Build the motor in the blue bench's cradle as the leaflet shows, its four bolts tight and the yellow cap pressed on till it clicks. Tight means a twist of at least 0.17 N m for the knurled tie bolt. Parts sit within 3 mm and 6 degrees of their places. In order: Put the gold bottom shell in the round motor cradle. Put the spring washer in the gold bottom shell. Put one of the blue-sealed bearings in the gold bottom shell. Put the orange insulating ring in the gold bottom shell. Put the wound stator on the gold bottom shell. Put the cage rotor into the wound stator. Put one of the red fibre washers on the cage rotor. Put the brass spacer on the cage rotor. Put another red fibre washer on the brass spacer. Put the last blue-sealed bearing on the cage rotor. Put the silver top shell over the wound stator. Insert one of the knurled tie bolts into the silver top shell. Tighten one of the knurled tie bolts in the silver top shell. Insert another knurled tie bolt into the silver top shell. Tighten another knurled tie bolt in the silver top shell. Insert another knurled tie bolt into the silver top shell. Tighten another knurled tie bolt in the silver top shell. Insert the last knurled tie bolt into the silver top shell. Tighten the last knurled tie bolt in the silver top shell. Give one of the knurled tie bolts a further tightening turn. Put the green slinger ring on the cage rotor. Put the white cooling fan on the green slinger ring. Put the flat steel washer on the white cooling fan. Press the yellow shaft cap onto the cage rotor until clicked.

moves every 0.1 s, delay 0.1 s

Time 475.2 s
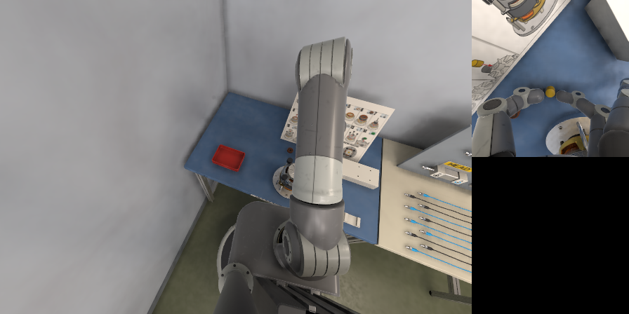C562 R595716363499600500535500406020t500477658i530625657m500520660r470625657e548564338

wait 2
Rt500505500m500495500
hold
Rt500505500m500495500
Rt500504500m500495500
Rt500499500m500499500
Rt500500499i500499501m500496498r500498502
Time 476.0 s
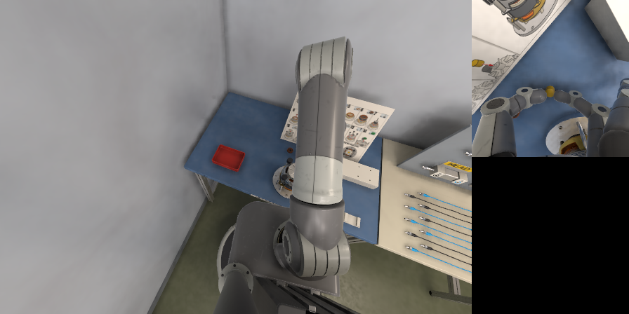C562 R595716363499600500535500406011t500482658i530625657m500516661r470625657e548564338

Rt500501498i500495504m500495497r500494505
Rt500502498i500493506r500493506
Rt500504498i500493506m500495498r500493506
Ri500492506r500492506
Rt500505498i500492506m500494497r500492506
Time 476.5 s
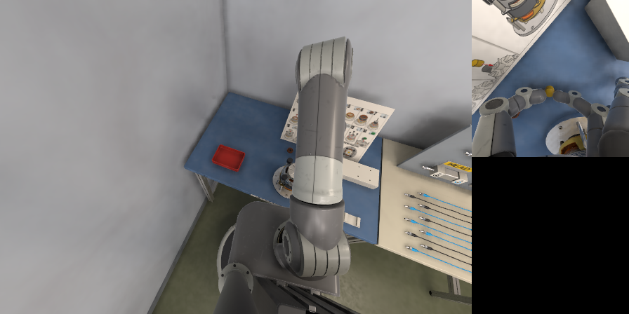C562 R595716363499600500535500406010t500481658i530619662m500514660r470619662e548564338

Ri500492505m500493497r500493505
Ri500492505m500492496r500492505
Rt500505497i500492505r500493504
Ri500492505r500494504
R500495500i500492505r500493504
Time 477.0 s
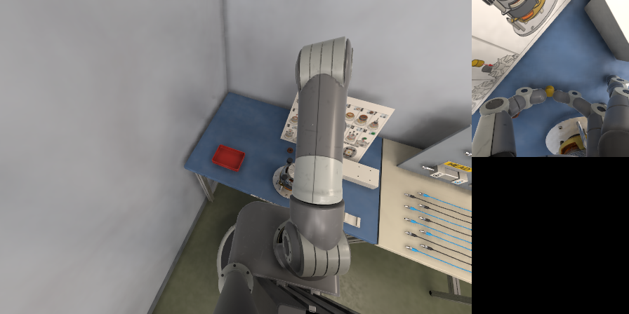C562 R595715363500600500535500406010t500481658i530608670m500514660r470608670e547564338

R500484500
R500471497
R499460493500500500500i500498501r500497501
R499455489r500497501
R498454485r500496501
